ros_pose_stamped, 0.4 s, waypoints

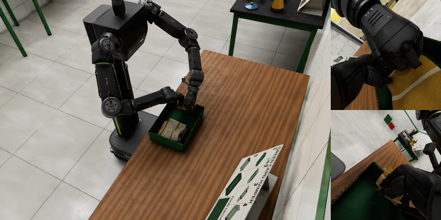R 421 -105 896, 9 2 -100, 0 100 2, 0, tips 12 28 105, 19 41 105, 4 42 106, -11 39 103, -23 40 92. L 498 -113 896, 7 -2 -100, 1 100 -2, 0, tips 13 -30 105, 19 -42 106, 4 -42 105, -11 -38 102, -23 -40 92. Base. Camera 924 -1051 2075, -35 56 -75, 89 46 -7
right_pose: {position: {x: 0.4207, y: -0.1050, z: 0.8958}, orientation: {x: 0.001, y: 0.999, z: 0.009, w: 0.043}}
right_gripper: {position: 0.0004}
right_thumb: {thumb_x: 0.0119, thumb_y: 0.0282, thumb_z: 0.1051}
right_index: {index_x: 0.0190, index_y: 0.0407, index_z: 0.1050}
right_middle: {middle_x: 0.0037, middle_y: 0.0417, middle_z: 0.1058}
right_ring: {ring_x: -0.0109, ring_y: 0.0389, ring_z: 0.1028}
right_little: {little_x: -0.0227, little_y: 0.0400, little_z: 0.0920}
left_pose: {position: {x: 0.4981, y: -0.1126, z: 0.8957}, orientation: {x: 0.002, y: 0.999, z: -0.008, w: 0.033}}
left_gripper: {position: 0.0000}
left_thumb: {thumb_x: 0.0134, thumb_y: -0.0301, thumb_z: 0.1048}
left_index: {index_x: 0.0186, index_y: -0.0424, index_z: 0.1056}
left_middle: {middle_x: 0.0035, middle_y: -0.0420, middle_z: 0.1053}
left_ring: {ring_x: -0.0106, ring_y: -0.0381, ring_z: 0.1020}
left_little: {little_x: -0.0234, little_y: -0.0401, little_z: 0.0917}
base: {forward: 0.0000, left: 0.0000, turn_left: 0.000}

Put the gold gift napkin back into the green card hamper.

right_pose: {position: {x: 0.4204, y: -0.1338, z: 0.8645}, orientation: {x: 0.001, y: 0.999, z: 0.008, w: 0.044}}
right_gripper: {position: 0.0000}
right_thumb: {thumb_x: 0.0133, thumb_y: 0.0414, thumb_z: 0.1010}
right_index: {index_x: 0.0174, index_y: 0.0340, index_z: 0.1021}
right_middle: {middle_x: 0.0041, middle_y: 0.0377, middle_z: 0.1038}
right_ring: {ring_x: -0.0107, ring_y: 0.0381, ring_z: 0.1024}
left_pose: {position: {x: 0.4980, y: -0.1415, z: 0.8644}, orientation: {x: 0.002, y: 0.999, z: -0.009, w: 0.035}}
left_thumb: {thumb_x: 0.0140, thumb_y: -0.0421, thumb_z: 0.1010}
left_index: {index_x: 0.0172, index_y: -0.0346, index_z: 0.1025}
left_middle: {middle_x: 0.0038, middle_y: -0.0382, middle_z: 0.1033}
left_ring: {ring_x: -0.0105, ring_y: -0.0379, ring_z: 0.1019}
left_little: {little_x: -0.0235, little_y: -0.0400, little_z: 0.0917}
base: {forward: 0.0000, left: 0.0001, turn_left: 0.000}
